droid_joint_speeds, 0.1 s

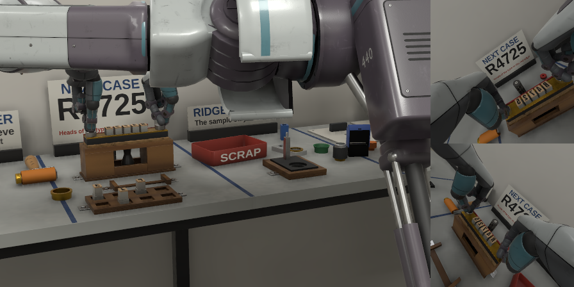R joints 133 6 -103 98 64 -57 67, 673 291 922, 0 1 -100, 80 60 1, 0, tips 14 56 147, 29 52 146, 9 56 79. L joints -16 93 44 125 56 -63 60, 637 464 927, 4 2 -100, -97 -24 -4, 0, tips 27 -49 150, 24 -70 154, 9 -56 79. Torso joints 357. Base. Camera -849 400 1240, 96 -15 -24, -16 -99 -1

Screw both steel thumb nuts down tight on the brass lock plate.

[-0.01, -0.22, 0.05, -0.04, -0.10, -0.83, 1.17, 1.00, 0.000, 0.000, 0.000, 0.005, -0.029, 0.001, 0.000, 0.000, 0.000, 0.10, -0.17, -0.03, -0.27, 0.96, 0.57, -1.84, 1.00, 0.000, 0.000, 0.000, 0.000, 0.000, 0.000, 0.000, 0.000, 0.000, -0.002, 0.000, 0.000, 0.00]
